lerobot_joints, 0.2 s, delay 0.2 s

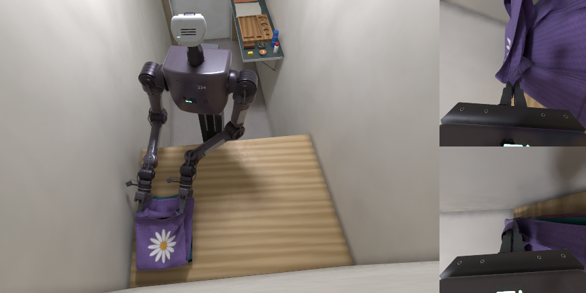R joints 0 9 -7 91 6 -25 93, 637 -241 934, 91 -3 -42, -42 -10 -90, 2. L joints 9 -4 -48 79 45 -26 -79, 587 -31 932, 90 -2 -43, -43 -10 -90, 5. Torso joints 842. Base. Camera 825 240 2075, -49 -10 -87, -15 99 -3
{"right_j1.pos": -0.5, "right_j2.pos": 9.1, "right_j3.pos": -7.5, "right_j4.pos": 90.9, "right_j5.pos": 5.6, "right_j6.pos": -24.9, "right_j7.pos": 93.1, "right_grip.pos": 2, "left_j1.pos": 8.8, "left_j2.pos": -4.4, "left_j3.pos": -47.8, "left_j4.pos": 79.0, "left_j5.pos": 44.8, "left_j6.pos": -26.5, "left_j7.pos": -79.4, "left_grip.pos": 5, "t1.pos": 842.1, "forward.pos": 0.0, "left.pos": 0.0, "turn_left.pos": 0.0}

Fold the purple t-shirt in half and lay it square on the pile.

{"right_j1.pos": -1.2, "right_j2.pos": 9.1, "right_j3.pos": -7.4, "right_j4.pos": 91.0, "right_j5.pos": 5.6, "right_j6.pos": -24.2, "right_j7.pos": 93.2, "right_grip.pos": 0, "left_j1.pos": 8.3, "left_j2.pos": -4.4, "left_j3.pos": -48.2, "left_j4.pos": 78.8, "left_j5.pos": 45.1, "left_j6.pos": -25.8, "left_j7.pos": -79.2, "left_grip.pos": 4, "t1.pos": 842.1, "forward.pos": 0.2, "left.pos": -0.1, "turn_left.pos": 0.0}
